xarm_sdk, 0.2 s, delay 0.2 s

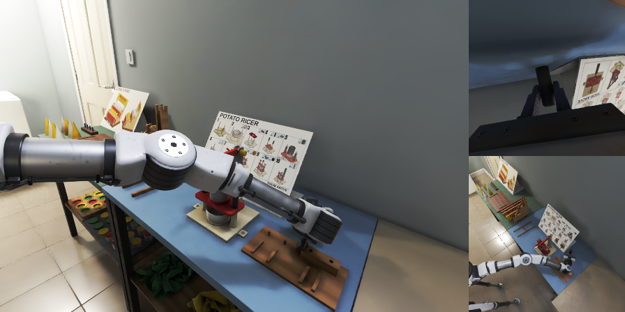R 887 -432 44, 87 25 -42, -28 96 0, 25. Base. Camera 248 -458 456, 85 37 -38, 42 -91 6
arm.set_servo_cartesian([887.4, -431.9, 43.6, 180.0, 64.9, -163.8])
arm.set_gripper_position(196)
base.move(0.0, 0.0, 0.0)

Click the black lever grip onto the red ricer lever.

arm.set_servo_cartesian([886.9, -431.5, 92.5, 182.5, 64.5, -161.1])
arm.set_gripper_position(0)
